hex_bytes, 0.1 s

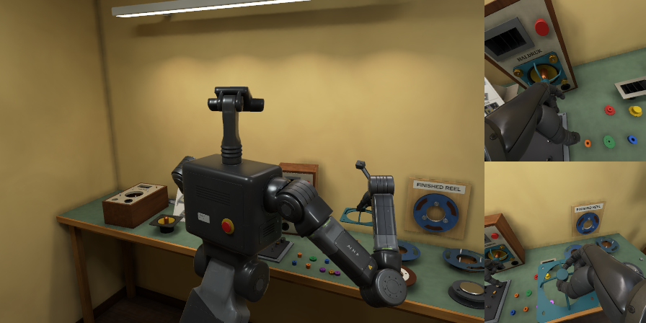R 424 523 1261, -37 77 53, 82 0 58, 12, tips 15 28 124, 15 66 125, 7 45 63, -10 43 56, -22 42 51. L 235 693 1526, 28 95 -12, -20 -7 -98, 54, tips 15 0 124, 16 -94 125, 6 -43 74, -10 -40 66, -21 -39 60. Base. Camera 836, -1 26 96, 100 2 0

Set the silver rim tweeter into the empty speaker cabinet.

805803805800800800FFF8008008008008008008008008008008008008008008009077CB8827F181C8657228008008007F4809800800800800800800800800800800800800800
